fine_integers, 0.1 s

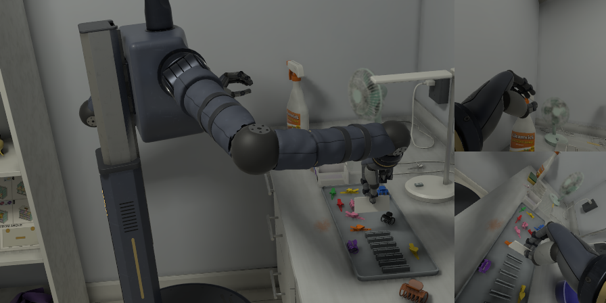R 443 -412 114, 3 1 -100, 27 96 1, 0, tips 15 40 124, 23 53 125, 7 53 125, -10 42 56, -22 41 51. L 354 242 231, 89 -43 -13, -32 -40 -86, 15, tips 15 -32 124, 21 -62 125, 4 -62 125, -13 -62 121, -28 -64 109. Base. Camera -164 -1438 753, 23 89 -39, 96 -28 -8
44288,-41228,11405,4307,30870,147,0,1500,4040,12387,2340,5340,12503,685,5333,12510,-998,4167,5637,-2178,4150,5079,35406,24181,23131,-15502,14355,-17650,1464,1456,-3195,12383,2141,-6153,12525,365,-6165,12522,-1258,-6218,12120,-2761,-6357,10937,0,0,0

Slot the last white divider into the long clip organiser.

45059,-35807,11693,4414,30666,236,0,1610,5027,12035,2212,4886,12288,622,4806,12272,-998,4367,5537,-2113,4079,5103,35405,24194,23124,-15501,14359,-17652,1471,1521,-3161,12406,2144,-6156,12524,367,-6178,12520,-1257,-6222,12117,-2753,-6363,10935,2,-3,-3
